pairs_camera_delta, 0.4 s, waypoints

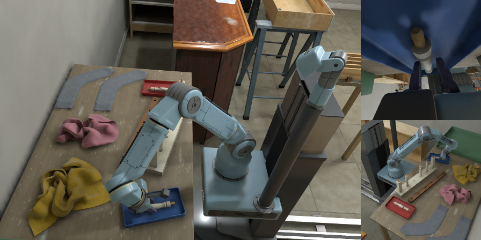R -95 307 1045, 42 55 72, -26 -69 68, 29. Camera 1758, 8 -71 -70

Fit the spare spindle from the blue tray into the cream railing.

position x=-1 y=+2 z=+3 rotation rx=-0.5 ry=+0.0 rz=+0.1 grip=-19
